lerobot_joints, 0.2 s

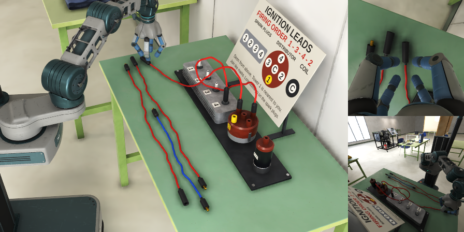R joints -15 -42 58 49 0 73 67, 507 484 62, 0 0 -100, 98 -18 0, 44, tips 0 -31 158, 31 0 158, 0 32 158, -31 0 157. Torso joints 533. Base. Camera 477 -1246 1204, 6 75 -65, 100 -8 0
{"j1.pos": -15.4, "j2.pos": -41.5, "j3.pos": 57.8, "j4.pos": 49.3, "j5.pos": 0.2, "j6.pos": 72.9, "j7.pos": 67.4, "grip.pos": 27, "thumb_x.pos": 0.0, "thumb_y.pos": -31.5, "thumb_z.pos": 157.6, "index_x.pos": 31.4, "index_y.pos": 0.0, "index_z.pos": 157.6, "middle_x.pos": 0.0, "middle_y.pos": 31.6, "middle_z.pos": 157.8, "ring_x.pos": -31.3, "ring_y.pos": 0.0, "ring_z.pos": 157.3, "t1.pos": 532.7, "forward.pos": 0.0, "left.pos": 0.0, "turn_left.pos": 0.0}

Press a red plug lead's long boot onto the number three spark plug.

{"j1.pos": -15.3, "j2.pos": -41.6, "j3.pos": 58.3, "j4.pos": 49.6, "j5.pos": 0.1, "j6.pos": 72.2, "j7.pos": 67.8, "grip.pos": 28, "thumb_x.pos": 0.0, "thumb_y.pos": -31.5, "thumb_z.pos": 157.6, "index_x.pos": 31.3, "index_y.pos": 0.0, "index_z.pos": 157.6, "middle_x.pos": 0.0, "middle_y.pos": 31.5, "middle_z.pos": 157.8, "ring_x.pos": -31.3, "ring_y.pos": 0.0, "ring_z.pos": 157.3, "t1.pos": 532.6, "forward.pos": 0.1, "left.pos": 0.0, "turn_left.pos": 0.0}
